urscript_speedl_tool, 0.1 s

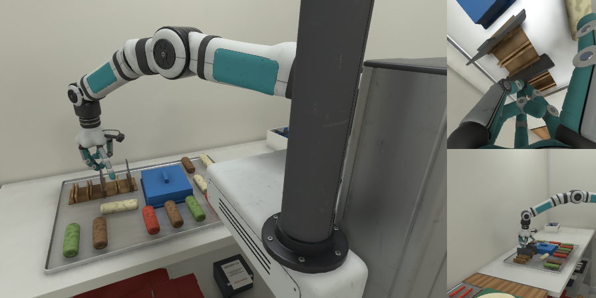R -426 411 830, -4 100 8, -91 0 -41, 1, tips 0 -6 146, 111 -36 130, 6 8 147, -6 8 147, 20 6 93. Base. Camera 1375, 0 39 92, 100 0 0

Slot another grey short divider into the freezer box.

speedl(in_tool([0.002, -0.007, -0.063, 0.00, 0.00, 0.00]), a=5)
rq_move(255)
set_thumb([0.000, 0.000, 0.000])
set_index([0.000, 0.000, 0.000])
set_middle([0.000, 0.000, 0.000])
set_ring([0.000, 0.000, 0.000])
set_little([0.000, 0.000, 0.000])
set_base([0.000, 0.000, 0.00])
